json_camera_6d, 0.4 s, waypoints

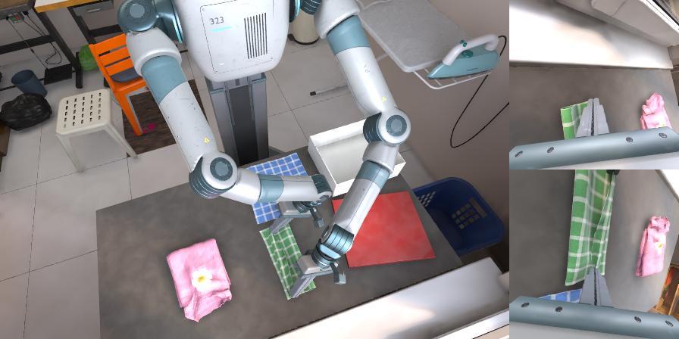R 68 212 1078, -47 60 65, -83 -6 -56, 1. L 127 391 960, -39 78 49, -83 -6 -56, 2. Base. Camera 1048, -7 -53 -85
{"right": {"position": [0.068, 0.212, 1.078], "rotation": [0.295, 0.799, -0.525, -0.829, -0.059, -0.556], "gripper": 0.001}, "left": {"position": [0.127, 0.391, 0.960], "rotation": [0.404, 0.627, -0.666, -0.827, -0.061, -0.559], "gripper": 0.002}, "base": [0.000, 0.000, 0.000]}

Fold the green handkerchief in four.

{"right": {"position": [0.062, 0.213, 1.076], "rotation": [0.294, 0.797, -0.527, -0.932, 0.117, -0.343], "gripper": 0.000}, "left": {"position": [0.123, 0.390, 0.958], "rotation": [0.341, 0.587, -0.734, -0.926, 0.073, -0.371], "gripper": 0.000}, "base": [0.000, 0.000, 0.000]}
